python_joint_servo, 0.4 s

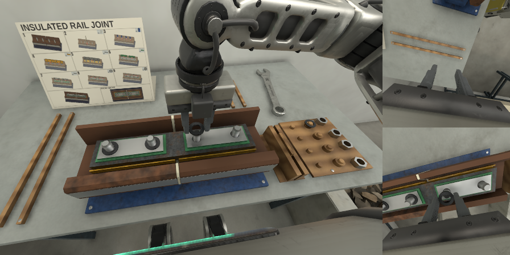R joints 92 26 -79 122 -83 99 97, 313 -51 182, 0 0 -100, 0 -100 0, 36. L joints 113 94 -90 114 -81 112 -68, 302 440 231, -1 0 -100, -100 0 1, 44. Torso joints 378. Base. Head -8 53. Camera 114 -10 443, 60 -8 -79, -14 -99 0
right.servo_j([1.603, 0.454, -1.385, 2.128, -1.442, 1.726, 1.685])
right.gripper.move(0.036)
left.servo_j([1.971, 1.646, -1.566, 1.997, -1.420, 1.954, -1.192])
left.gripper.move(0.044)
torso.move(0.378)
base.move(0.000, 0.000, 0.000)
head.move(-0.140, 0.919)

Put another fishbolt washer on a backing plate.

right.servo_j([1.569, 0.466, -1.415, 2.146, -1.490, 1.704, 1.682])
right.gripper.move(0.026)
left.servo_j([1.972, 1.646, -1.566, 1.996, -1.420, 1.954, -1.192])
